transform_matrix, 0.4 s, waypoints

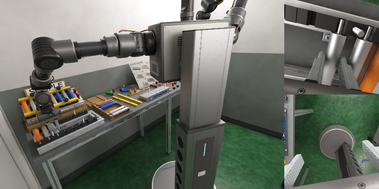R 317 -283 423, 0 0 -100, -62 -78 0, 110. L 148 765 63, 0 0 -100, -48 88 0, 24. Base. Camera -653 419 525, 90 -21 -38, -26 -96 -7
right matrix: 0.785 -0.620 0.001 0.317 -0.620 -0.785 0.001 -0.283 0.000 -0.001 -1.000 0.423; gripper: 0.110
left matrix: -0.877 -0.480 0.001 0.148 -0.480 0.877 -0.003 0.765 0.000 -0.003 -1.000 0.063; gripper: 0.024
base: 0.000 0.000 0.000

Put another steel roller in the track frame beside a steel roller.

right matrix: 0.785 -0.620 0.000 0.316 -0.620 -0.785 0.001 -0.282 0.000 -0.001 -1.000 0.423
left matrix: -0.877 -0.480 0.008 0.148 -0.480 0.877 0.000 0.765 -0.007 -0.004 -1.000 0.063; gripper: 0.039
